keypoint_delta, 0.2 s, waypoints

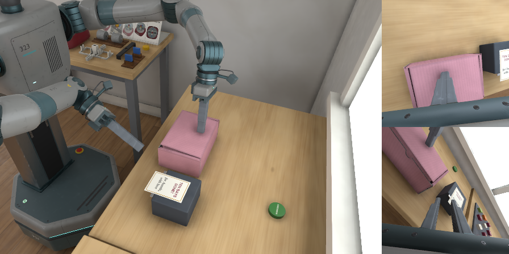R -129 641 626, 78 50 -37, 8 -67 -73, 28. L 67 660 740, -4 96 -27, -33 -27 -90, 0. Base. Camera 1564, 3 66 75, 100 -5 0

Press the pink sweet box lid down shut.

R480548458522453473523429507 L500508500498499500498499500 B500500500
